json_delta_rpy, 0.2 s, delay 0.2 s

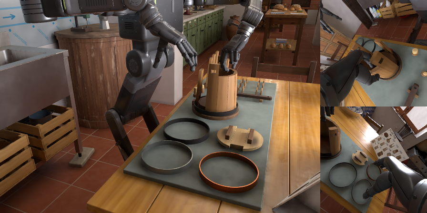R 370 -317 1092, 0 1 -100, 87 49 0, 96, tips 15 -12 123, 21 106 124, 4 106 125, -13 107 122, -28 104 102. L 359 82 994, 3 5 -100, 25 97 5, 30, tips 15 -25 124, 24 -69 125, 6 -69 125, -9 -39 65, -22 -39 59. Base. Camera 876 -950 1315, -61 68 -41, 75 66 -2

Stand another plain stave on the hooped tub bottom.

{"left": {"position": {"x": 0.0, "y": -0.1, "z": 33.2}}}
